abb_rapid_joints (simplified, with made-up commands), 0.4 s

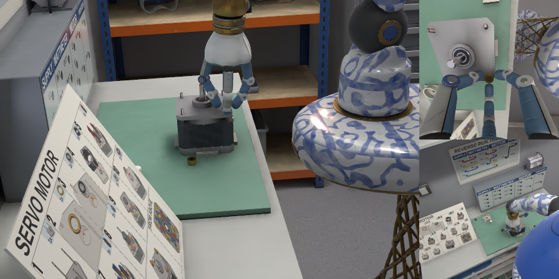R joints -8 1 3 135 -6 42 -130, 364 46 115, 6 -6 -100, -83 56 -8, 23, tips 0 -20 146, 17 10 147, -17 10 146. Torso joints 536. Base. Camera 451 1180 583, -4 -90 -43, -100 7 -5
MoveAbsJ [-8.4,1.2,3.4,134.6,-6.2,41.6,-129.6], v10, fine, tool0;
g_MoveTo 22.9;
Set_thumb [0.0,-19.6,146.4];
Set_index [16.8,10.0,146.9];
Set_middle [-16.6,9.6,146.1];
Set_torso [536.1];
Set_base [0.0,0.0,0.0];

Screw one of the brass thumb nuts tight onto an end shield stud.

MoveAbsJ [-8.1,1.4,3.7,134.7,-6.1,41.3,-142.4], v10, fine, tool0;
Set_thumb [0.0,-18.8,145.6];
Set_index [16.7,9.9,146.9];
Set_middle [-16.4,9.7,146.2];
